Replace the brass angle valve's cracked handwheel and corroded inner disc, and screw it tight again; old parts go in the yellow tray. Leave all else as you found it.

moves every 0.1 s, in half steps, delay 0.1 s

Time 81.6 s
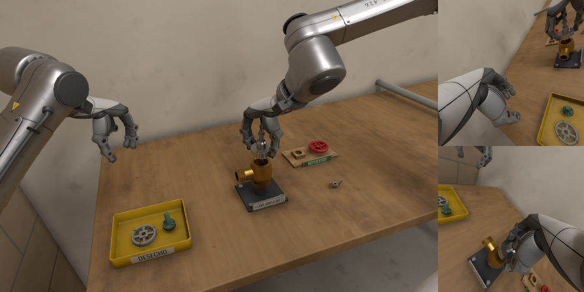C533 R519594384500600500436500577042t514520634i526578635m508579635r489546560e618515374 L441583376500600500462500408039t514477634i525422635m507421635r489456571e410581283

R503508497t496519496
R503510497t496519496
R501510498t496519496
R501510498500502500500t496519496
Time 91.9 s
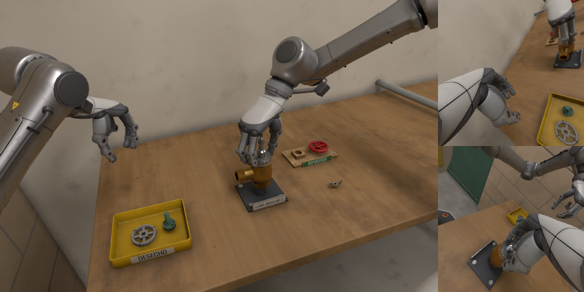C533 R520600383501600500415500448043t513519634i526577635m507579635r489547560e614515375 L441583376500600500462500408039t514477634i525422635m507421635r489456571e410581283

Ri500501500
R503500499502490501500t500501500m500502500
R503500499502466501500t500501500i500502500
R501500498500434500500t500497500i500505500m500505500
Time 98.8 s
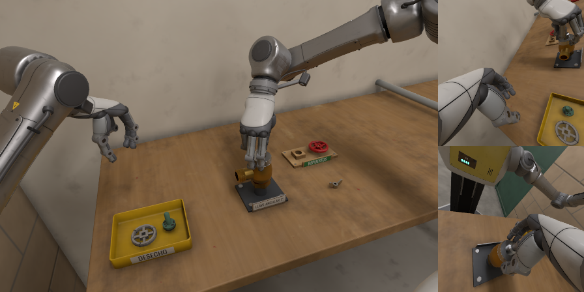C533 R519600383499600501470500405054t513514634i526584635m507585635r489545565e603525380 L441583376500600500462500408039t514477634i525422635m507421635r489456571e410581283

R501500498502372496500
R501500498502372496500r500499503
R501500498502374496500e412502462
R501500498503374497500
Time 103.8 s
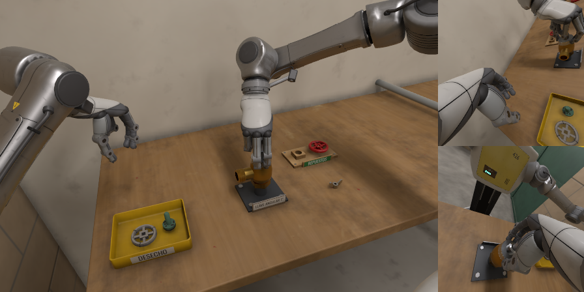C533 R520600384501600501478501403041t514520634i527577635m507579635r489547560e596528380 L441583376500600500462500408039t514477634i525422635m507421635r489456571e410581283

R497500497500564504500t502532491
R499500497500560504500t502532491
R499500497499556502500t502532491
R499500497499554502500t502532491e537472486
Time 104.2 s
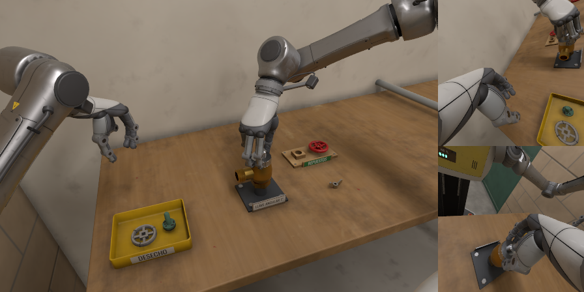C533 R520600383500600501439501421041t514520634i526577635m507578635r489547560e607523380 L441583376500600500462500408039t514477634i525422635m507421635r489456571e410581283

R500500496501550503500t502532491i498488497
R502500495501544503500t502532491m500490497
R505500493499532502500t502533491
R502498496499518502500t502534491i498489498
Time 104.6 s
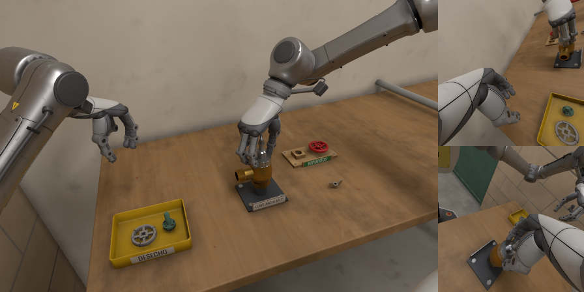C533 R519600384500600500418500443041t514520634i526577634m507578635r489547560e613518377 L441583376500600500462500408039t514477634i525422635m507421635r489456571e410581283

Rt502533491m499488497
Rt502533491
Rt502533491
R501500498500500500500t502532491m500487496
Rt502532491
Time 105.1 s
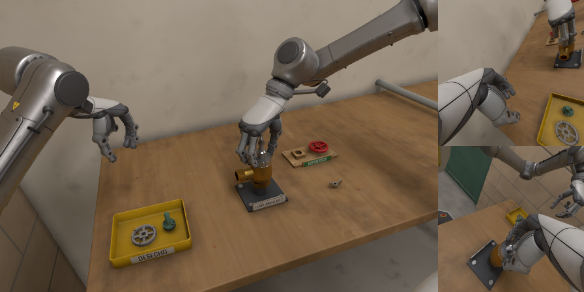C533 R520600384500600500416500446041t514520634i527577635m507579635r489547560e615517376 L441583376500600500462500408039t514477634i525422635m507421635r489456571e410581283

Rt502532491
Rt502532491m499487496
Rt501520496i498493499m499492498
R502500496502504501500t500503500i500499500m500498500
R500500496t500499500i500501500m501500500
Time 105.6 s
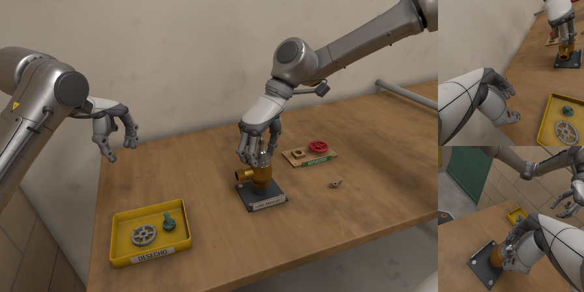C533 R520600384500600499416500445042t514520634i527577635m507579635r489547560e614518376 L441583376500600500462500408039t514477634i525422635m507421635r489456571e410581283

R502500496502502501500m500501500
R501500498t500501500i500501500m500501500
Rt500501500i500502500m500502500
R501492498t500498500i500504500m500504500
R503474499500498500500t499495499i500508500m500507500r500498504
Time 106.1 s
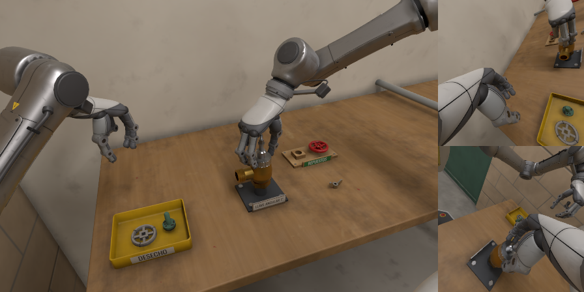C533 R519600383500600500416500446046t513517634i527579635m508581635r489547560e615517376 L441583376500600500462500408039t514477634i525422635m507421635r489456571e410581283

R503454499500486500500t500498499i499503500m500503500r500498505
R501440498502460501500t500498500i499505500m499504500r500499506
R503430499502432501500t499496500i499506500m499506500r500499506
R507420503500414500500t499495500i500508500m499507500r500499505
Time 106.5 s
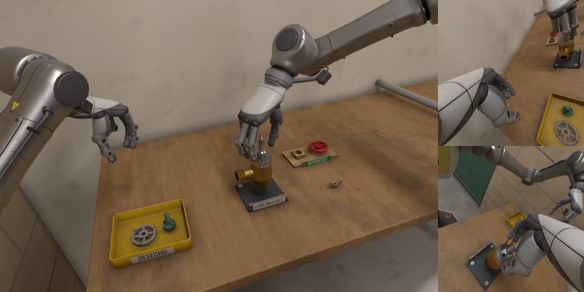C533 R519592383499600501423500437055t513514634i526585635m507586635r489545565e614515375 L441583376500600500462500408039t514477634i525422635m507421635r489456571e410581283

R520422515499406497500m500504500
R546448535501400498500r500499502e431524507
R566478553501394498500e436534511
R578500562502390496500r500500501e445536511
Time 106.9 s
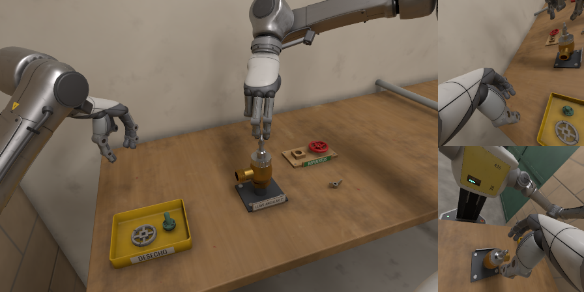C533 R522578385499600501467500406067t512509634i526592635m507593635r489544570e603519376 L441583376500600500462500408039t514477634i525422635m507421635r489456571e410581283

R578514562502386496500e451530507
R575526559502384496500e459506493
R572538555502382495500e471486485
R570546555502382495500e493478486
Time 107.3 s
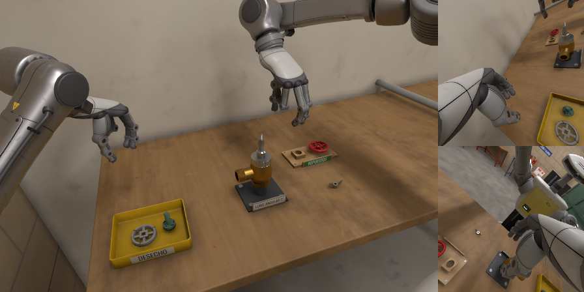C533 R538580399497600500552502415067t512509634i526592635m507593635r489544571e595523377 L441583376500600500462500408039t514477634i525422635m507421635r489456571e410581283

R568554554502382495500e517480492
R564562552502384496500e537482496
R563564550503386499500e555482500
R561564546503390499500e569484502
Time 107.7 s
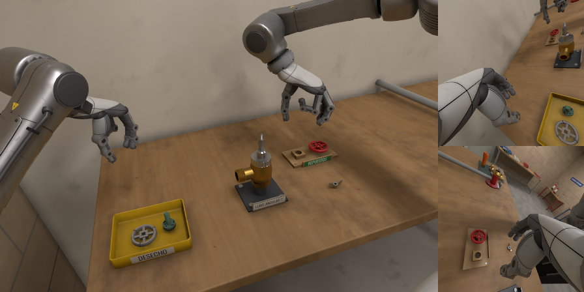C533 R552591410499600500598501480067t512509634i526592635m507593635r489544571e598519375 L441583376500600500462500408039t514477634i525422635m507421635r489456571e410581283

R561566546503392499500e579490504
R559566545503398499500
R554560541503404499500
R543546532503412499500
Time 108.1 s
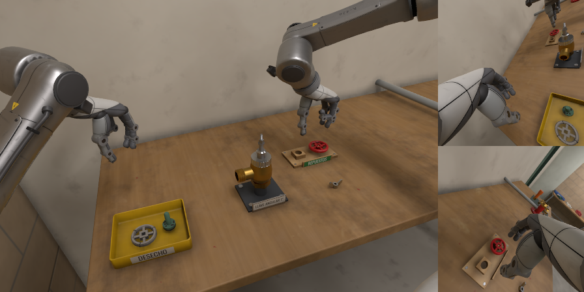C533 R563604420499600500585501552067t512509634i526592635m507593635r489544571e613517376 L441583376500600500462500408039t514477634i525422635m507421635r489456571e410581283

R530532522502428501500
R516516509502458501500
hold
hold
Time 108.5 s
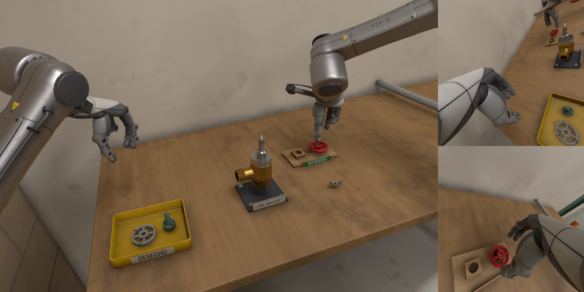C533 R570611425500600500551500586067t512509634i526592635m507593635r489544571e628519376 L441583376500600500462500408039t514477634i525422635m507421635r489456571e410581283

hold
R502522496
R500542496
R500550496498500499500
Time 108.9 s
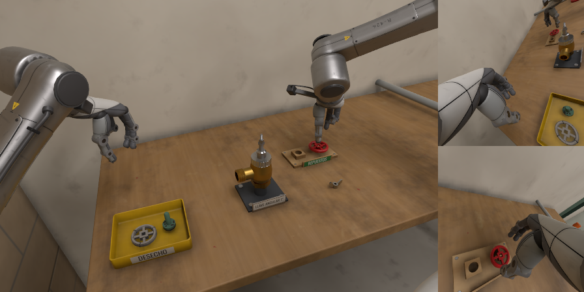C533 R570612425500600501550500586067t512509634i526592635m507593635r489544571e628519377 L441583376500600500462500408039t514477634i525422635m507421635r489456571e410581283

R501546498e484518512
R503534499
R503524499t500503500i500497500m500498500
R501512498t501506500i500494500m500495500
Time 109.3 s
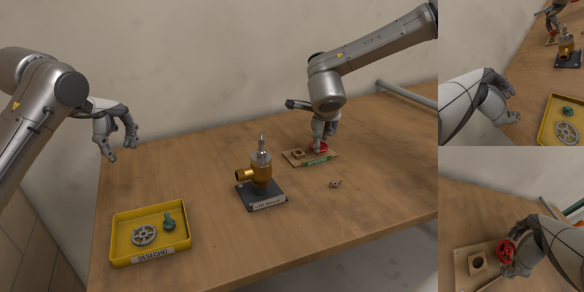C533 R570621425500600500551500586067t512509634i526592635m507593635r489544571e625523379 L441583376500600500462500408039t514477634i525422635m507421635r489456571e410581283

Rt501509500m500491500
Rt501505500i500494500m500495500
R501498498500498500500t501504500i500495500m500495499
Rt500499500i500495500m500500499
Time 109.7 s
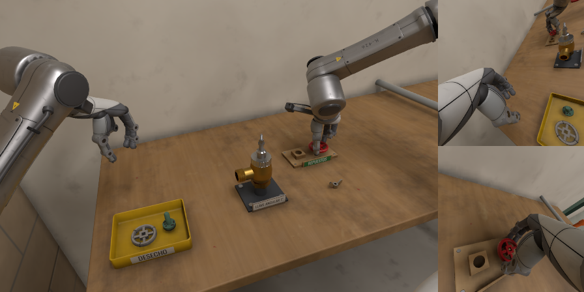C533 R570623425500600500550500586055t513515634i526586635m507586636r489544571e625524380 L441583376500600500462500408039t514477634i525422635m507421635r489456571e410581283

R501500498502498501500t500504500i499499500m500498499
Rt501512499i499496500m500494499r500500497
R501500498500498500500t501520497i499493499m500491498
Rt501520497i499491499m500490498r500500497
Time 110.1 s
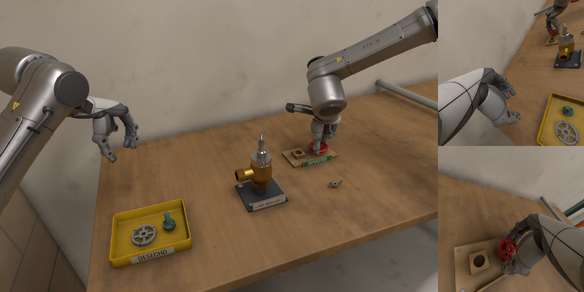C533 R570623425500600501549500587053t513516634i526585635m507586635r489544571e625524380 L441583376500600500462500408039t514477634i525422635m507421635r489456571e410581283

Rt501520497i499489499m500489498r500500497
R503496499t501519497r500500497
R503494499t501520497r500500497
R501492498t501520497r500500497
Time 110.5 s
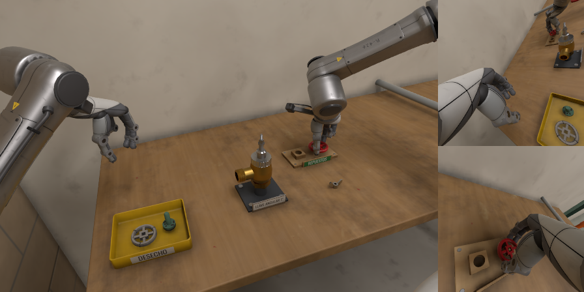C533 R570623425500600500549500587051t513517634i526584636m507585635r489544566e625524380 L441583376500600500462500408039t514477634i525422635m507421635r489456571e410581283

R501492498t501520496r500501497
Rt501520496r500501497
Rt501520496i499491498
Rt501520497r500501498
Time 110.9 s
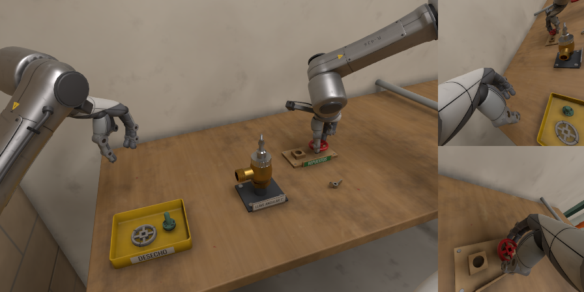C533 R570621425500600500549500587051t513517634i526584636m507585635r489545563e625523379 L441583376500600500462500408039t514477634i525422635m507421635r489456571e410581283

Rt501520497
R502498496t501520497r499501499
R502490496t501520497r499501499
R501480498t501520497
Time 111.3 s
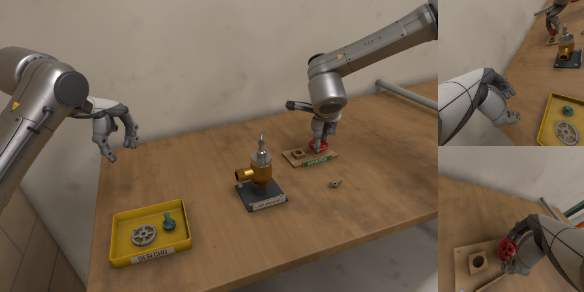C533 R570621425500600500549500587051t513517634i526584635m507585635r489546561e626523379 L441583376500600500462500408039t514477634i525422635m507421635r489456571e410581283

R503470499t501520497r500501500
R501460498t501520497
R494448493500498500500t501520497
R485440485500496500500t501520497
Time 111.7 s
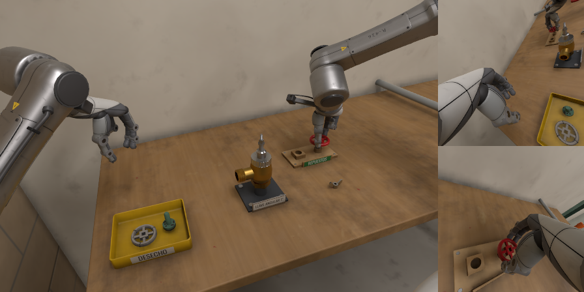C533 R570616425500600500549500587051t513517634i526584635m507585635r489547560e627520377 L441583376500600500462500408039t514477634i525422635m507421635r489456571e410581283

R465434470500492500500t501520497
R448430455500486500500t501520497
R436432446500482500500t501520497e472460475
R433434443500480500500t501520497e470460474
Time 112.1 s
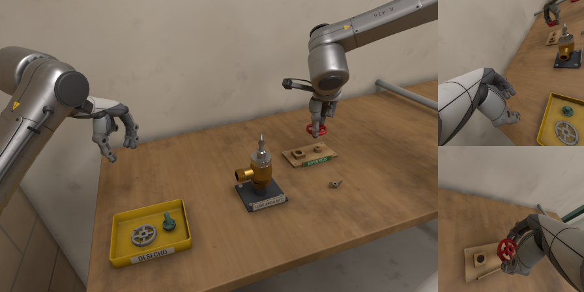C533 R563603420500600500544500590051t513517634i526584635m507585635r489547560e627514373 L441583376500600500462500408039t514477634i525422635m507421635r489456571e410581283

R433436443500478500500t501520497e472464475
R433436443500478500500t501520497
R433440443500478500500t501520497
R432442440499476502500t501520496
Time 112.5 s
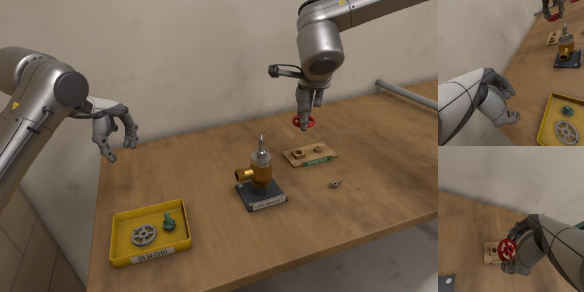C533 R549589408500600501530499595051t513517634i526584635m507585635r489547560e621506368 L441583376500600500462500408039t514477634i525422635m507421635r489456571e410581283

R428454436497476501500t501520496
R424466434500476500500t501520497e452480481
R420484434500478500500t501520497e442486483
R421496435499478502500t501520497e441492485
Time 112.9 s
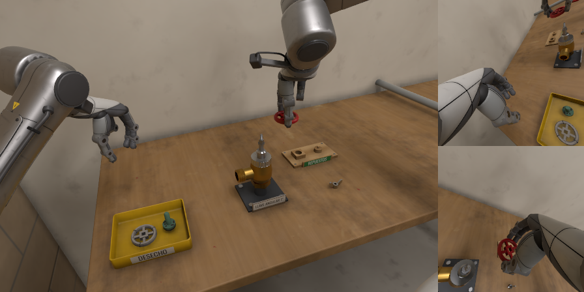C533 R534580396500600500514500599051t513517634i526584635m507585635r489547560e613502364 L441583376500600500462500408039t514477634i525422635m507421635r489456571e410581283

R437504444499480502500t501520497
R457504459499484502500t501520497
R479502478499490502500t501520497
Rt501520497
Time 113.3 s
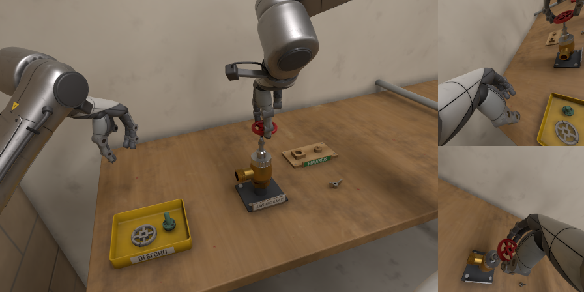C533 R520579384500600500500500600051t513517634i526584635m507585635r489547560e603500361 L441583376500600500462500408039t514477634i525422635m507421635r489456571e410581283

R501500498t501520497
Rt501520497
R503500499t501520497
R504504500t501520497
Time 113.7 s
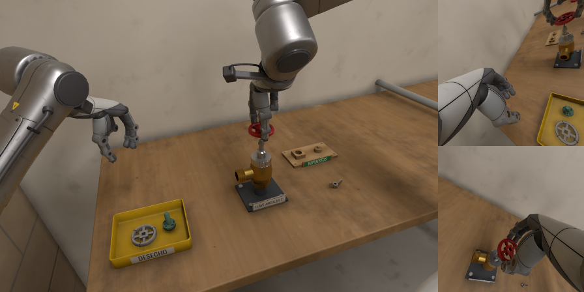C533 R519580384500600500498500600051t513517634i526584635m507585635r489547560e602501361 L441583376500600500462500408039t514477634i525422635m507421635r489456571e410581283

R504508500t501520497
R503512499t501520497
R503512499t501520497
R503510499t501520497
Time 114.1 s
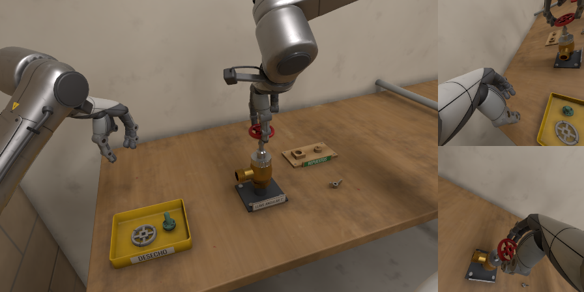C533 R519581384500600500498500600051t513517634i526584635m507585635r489547560e602501362 L441583376500600500462500408039t514477634i525422635m507421635r489456571e410581283

R503510499t500520497m500490499
R503512497t500520497
R503512499t500520496
R503508499t500520497
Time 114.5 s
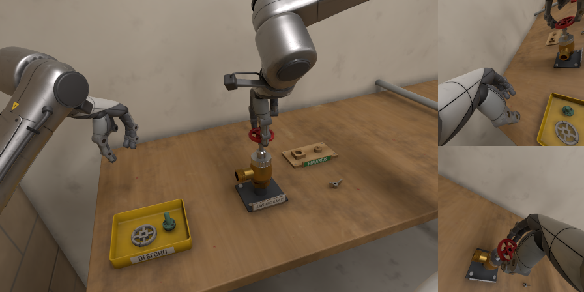C533 R519583384500600500498500600051t513517634i526584635m507585636r489547560e601502362 L441583376500600500462500408039t514477634i525422635m507421635r489456571e410581283

R503506499t500520497
R503506499t500519497
R503506499t500519497
R503508499t500519497
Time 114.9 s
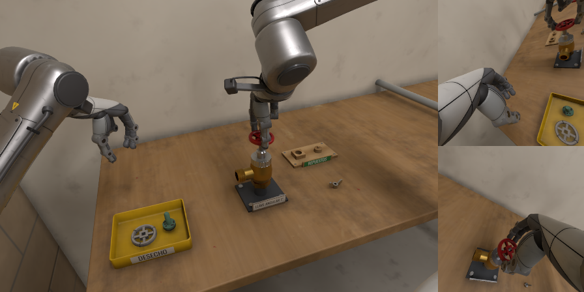C533 R519585384500600500498500600051t513517634i526584635m507585636r489547560e601502363 L441583376500600500462500408039t514477634i525422635m507421635r489456571e410581283

R502508496t500519497
R502508496t500519497
R502508496t500519497i499491499
Rt500519497
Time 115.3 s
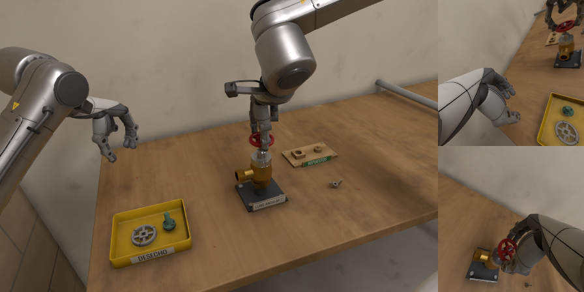C533 R519586384500600500498500600051t513517634i526584635m507585636r489547560e601503363 L441583376500600500462500408039t514477634i525422635m507421635r489456571e410581283

Rt500519497
Rt500518497
Rt500518497
Rt500515498i499492499m500492498
Rt500506499i499497499m500496499
Rt500499500i500501500m500500501
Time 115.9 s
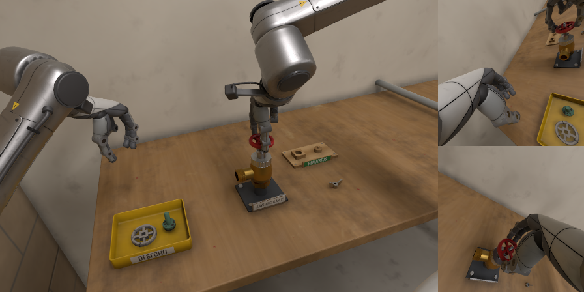C533 R519587384500600500498500600051t513517634i526584635m507585636r489547560e600503363 L441583376500600500462500408039t514477634i525422635m507421635r489456571e410581283

R501500498500498500500m500501500
Rt500499500
Rt500499500i500501500m500500499
R503500499500498500500t500498500i500502500m500502500
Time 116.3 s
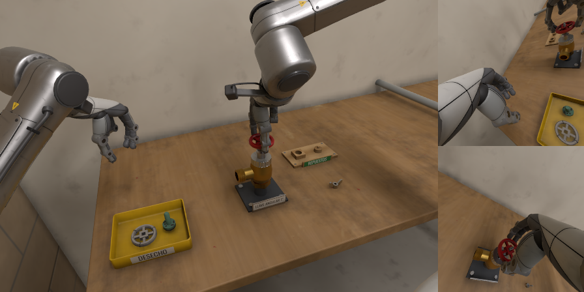C533 R519587384500600500497500600055t513515634i526586635m507587636r489547560e600503363 L441583376500600500462500408039t514477634i525422635m507421635r489456571e410581283

R503490499t499495500i500506500m500506500r500499502
R503478499r500498506
R503460497i499503500m500503499r501497507
R503450497m500500499r501498507
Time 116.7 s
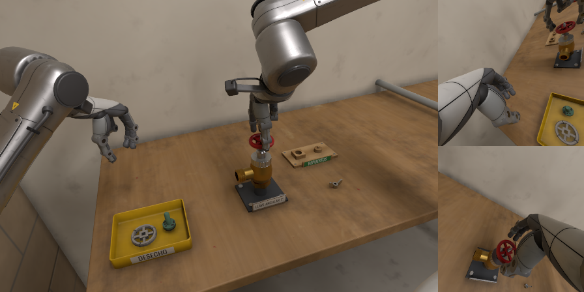C533 R519585384500600500496500600065t512511634i526591635m507593636r489545564e601503363 L441583376500600500462500408039t514477634i525422635m507421635r489456571e410581283

R503460499r500499505
R503482499
hold
Rr500500501
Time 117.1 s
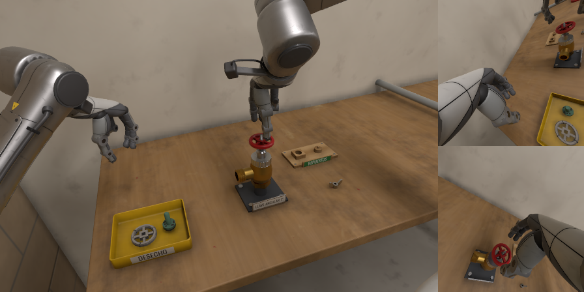C533 R519578384500600500496500600066t512510634i526592635m507592635r489543571e603501362 L441583376500600500462500408039t514477634i525422635m507421635r489456571e410581283

hold
Rt500499501i499502501m499497499
Rt499493501i497509501m498479491
Rt498487500i494515500m499462472
Rt498484499i494515499m500463455
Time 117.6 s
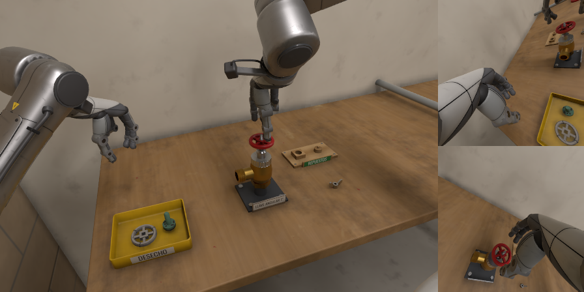C533 R519578384500600500496500600066t511505635i523598636m506577629r489543571e603501362 L441583376500600500462500408039t514477634i525422635m507421635r489456571e410581283

Rt498487498m499479459
Ri496506498
Ri497502499m501498492
Rm501500497
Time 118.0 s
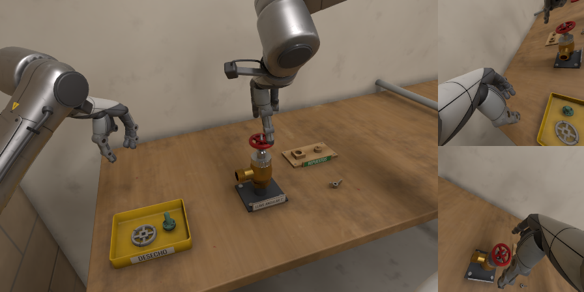C533 R519578384500600500496500600072t509490633i518610635m506547583r489543571e603501362 L441583376500600500462500408039t514477634i525422635m507421635r489456571e410581283

Rt501504501i499500500
R522500499500498500500t501508501i499496500e519494497
R546500500502494501500t502510501i500492501
R577500503502490501500t502510500i500491500
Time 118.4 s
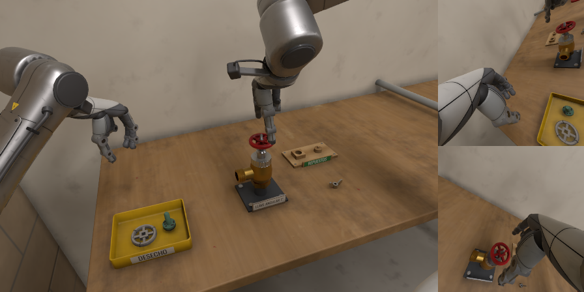C533 R522578384500600500495500600065t510496634i516607636m507547581r489543571e605500361 L441583376500600500462500408039t514477634i525422635m507421635r489456571e410581283

R597504503500488500500t502510500i500491500
R608516503498488499500t502510496i500490497
R606530503498488499500t503510493i500490494e607516501
R597550503501488498500t503510490i500490491
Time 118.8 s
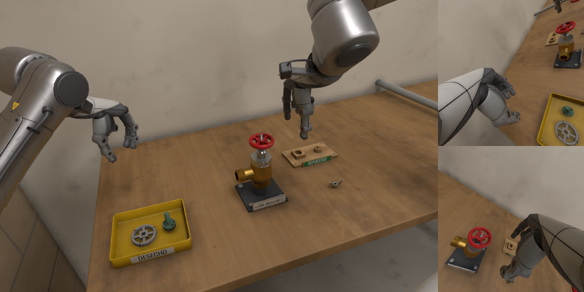C533 R541580385499600500487500599044t512510632i516593634m507547581r489543571e624501362 L441583376500600500462500408039t514477634i525422635m507421635r489456571e410581283

R584568502501488498500t502510492i500491491
R572582501500486500500t502510495i500491494
R563590501498488499500t502508498i501491497
R558594501500488500500i500497499e537542521
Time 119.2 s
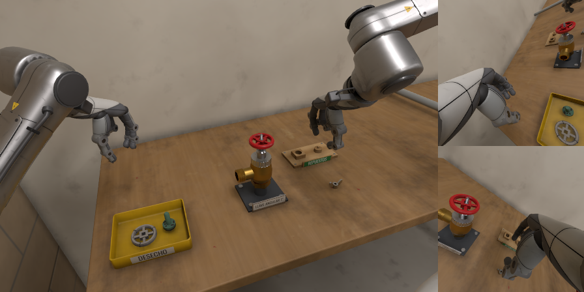C533 R557595385499600501478499597025t515523622i517580624m507547581r489543571e641507364 L441583376500600500462500408039t514477634i525422635m507421635r489456571e410581283

R554592502500488500500i500496500e531540518
R546578500500488500500t500502500i500497500
R535560500500490500500t498494502m500500499
R520536498t500499500i500499500
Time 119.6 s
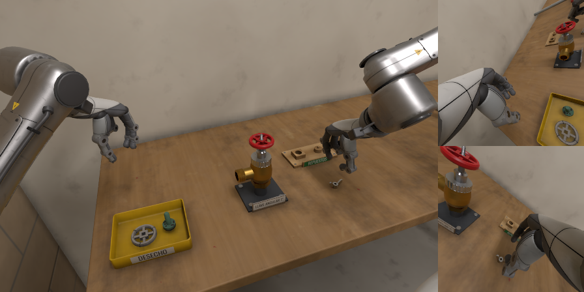C533 R567612386500600500470500595019t516526622i517575623m507547581r489543571e649516368 L441583376500600500462500408039t514477634i525422635m507421635r489456571e410581283

Rt500501499
Rt501508498i501496499m500500499r500500499
Rt500501500i500499500m500500501r501500500
Rt500502500i500499500m500500501r500500501
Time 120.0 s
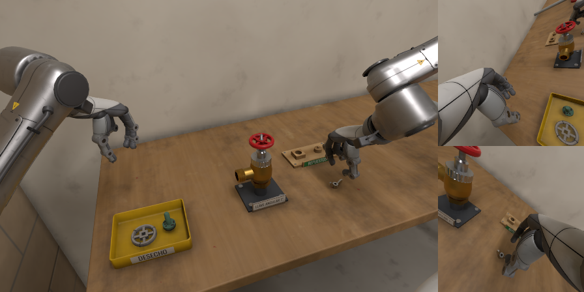C533 R569615386500600500468500595016t516528622i518572623m507547579r489543571e651518369 L441583376500600500462500408039t514477634i525422635m507421635r489456571e410581283

R504512502501502498500r500500501
R505526502501506498500t500504499i500497499m500500499r500500499
R505536502500508500500t500501500i500498500m499500500r500500499
R504540500500508500500t500501500i500499500
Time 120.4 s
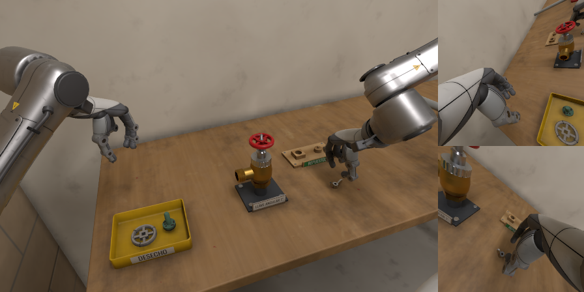C533 R570619386500600500471500596014t516529621i518571623m507547580r489544571e649519370 L441583376500600500462500408039t514477634i525422635m507421635r489456571e410581283

R504538500t500504500i500497500m500500499r500500499
R503536499t500501501i500500501m501500500r500500501
R503532499t500502500i500498500r500500501
R501526498t500499500i500501500m500500501
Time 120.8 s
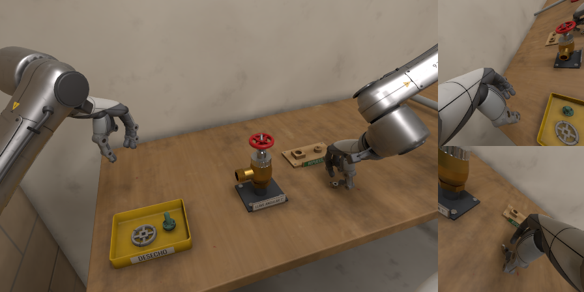C533 R570626386500600500473500596011t517531622i518570624m507547579r489543571e646524375 L441583376500600500462500408039t514477634i525422635m507421635r489456571e410581283

R501520498e487508510
R501516498t500501500i500499500
R503512499t501504500i501496500
hold
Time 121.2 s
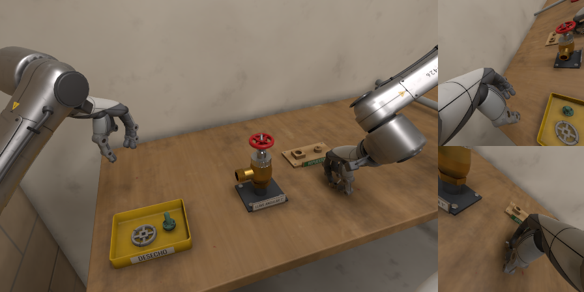C533 R570630386501600500473500596011t517532622i518570623m507547580r489543571e643526377 L441583376500600500462500408039t514477634i525422635m507421635r489456571e410581283

R501500498500498500500t500504500i500495500
Rt501504500i500496500
Rt501504500i500496500
Rt500501500i500495500
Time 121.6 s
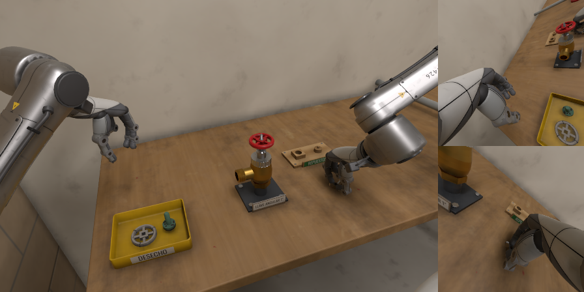C533 R570630386501600500472500596003t517536622i519565624m507547580r489543571e643527377 L441583376500600500462500408039t514477634i525422635m507421635r489456571e410581283

Rt500502500i500497499r500500499
Rt500505498i501495497m500500497r500500497
Rt501509497i502493496
Rt500508497m500500496r500500497
